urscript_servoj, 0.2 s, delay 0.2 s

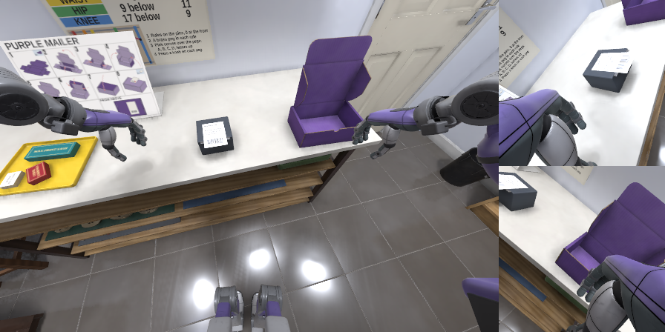R joints 41 65 -6 118 67 -77 9, 458 -320 142, -8 -3 -100, 94 34 -9, 44, tips 15 17 124, 21 76 126, 4 76 125, -13 77 122. L joints 78 82 -56 117 75 -59 16, 454 323 138, -11 5 -99, -93 34 12, 50, tips 15 -14 124, 21 -79 126, 4 -80 125, -12 -80 121. Torso joints 426. Base. Head 0 56. Camera 159 0 491, 56 0 -83, 0 -100 0
servoj([0.7097, 1.1396, -0.1131, 2.0556, 1.1679, -1.3429, 0.1607]) # right
rq_move(138) # right
set_thumb([0.015, 0.017, 0.124]) # right
set_index([0.021, 0.076, 0.126]) # right
set_middle([0.004, 0.076, 0.125]) # right
set_ring([-0.013, 0.077, 0.122]) # right
servoj([1.3568, 1.4355, -0.9754, 2.0490, 1.3170, -1.0369, 0.2756]) # left
rq_move(122) # left
set_thumb([0.015, -0.014, 0.124]) # left
set_index([0.021, -0.079, 0.126]) # left
set_middle([0.004, -0.080, 0.125]) # left
set_ring([-0.012, -0.080, 0.121]) # left
set_torso([0.426])
set_base([0.000, 0.000, 0.0000])
set_head([0.0006, 0.9779])

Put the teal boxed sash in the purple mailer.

servoj([0.7093, 1.1393, -0.1128, 2.0509, 1.1697, -1.3413, 0.1564]) # right
rq_move(136) # right
set_thumb([0.015, 0.018, 0.125]) # right
set_index([0.022, 0.076, 0.126]) # right
set_middle([0.004, 0.076, 0.126]) # right
servoj([1.3582, 1.4315, -0.9752, 2.0493, 1.3138, -1.0408, 0.2789]) # left
rq_move(121) # left
set_index([0.021, -0.078, 0.126]) # left
set_base([-0.006, 0.059, -0.0305])
